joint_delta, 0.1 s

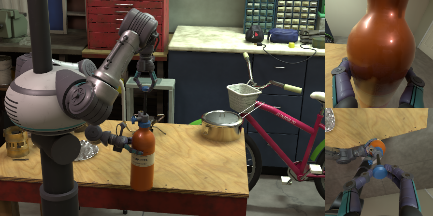R joints 139 -2 47 85 -29 -67 106, 328 5 384, 0 0 -100, 59 -81 0, 16, tips 0 -13 95, 8 13 96, -8 14 96. L joints 79 22 32 107 -54 66 51, 323 14 167, 67 -71 -21, -73 -69 0, 73, tips 0 42 96, 8 -43 97, -8 -43 97. Torso joints 451. Camera -551 -1204 892, 58 73 -36, 79 -61 1

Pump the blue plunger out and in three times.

R499499500498501500499485t500526484i500479490m500478490 L500501499501501499500484t500465497i500526500m500529500
